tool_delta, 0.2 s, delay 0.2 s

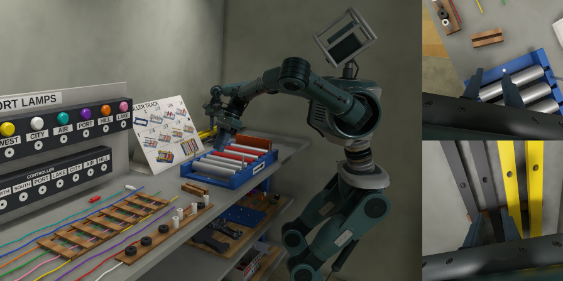R 40 484 2000, 0 100 0, -86 0 50, 30. L 44 394 1329, -34 91 -22, -41 6 91, 34. Base. Camera 1365, 1 27 96, 100 -4 0

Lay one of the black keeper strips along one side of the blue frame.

R500500500 L570430535510505475500 B500500500
